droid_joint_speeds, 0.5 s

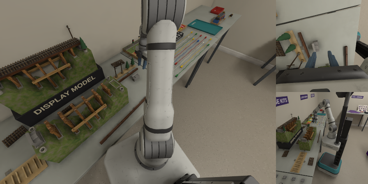R joints 27 27 102 7 57 48, 523 -209 143, -3 13 -99, -98 -20 1, 37. Torso joints 503. Base. Head -29 53. Camera -11 114 676, 53 -29 -80, -48 -88 0

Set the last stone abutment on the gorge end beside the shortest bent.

[-0.07, 0.27, -0.08, 0.14, -0.08, -0.14, 0.58, 0.000, 0.000, 0.000, 0.000, 0.00, 0.00]
